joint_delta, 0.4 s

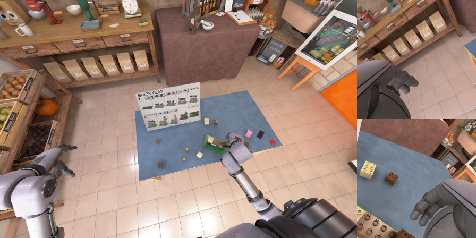R joints -29 16 127 -17 -75 60, 303 -392 112, 2 1 -100, 68 -73 1, 43, tips 15 17 124, 23 75 126, 5 76 125, -12 42 61, -27 39 55. L joints 11 36 130 32 -97 22, 470 365 308, 0 0 -100, -100 0 0, 96, tips 15 12 123, 26 -105 124, 5 -106 125, -16 -106 122, -40 -102 103. Torso joints 528. Base. Head -23 62. Camera 219 -25 842, 43 -18 -88, -39 -92 0

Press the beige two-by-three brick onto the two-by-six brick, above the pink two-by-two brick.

R553609462698601296498t500501500i500500500m500500500r500498505l500499504 B500500500 E501500
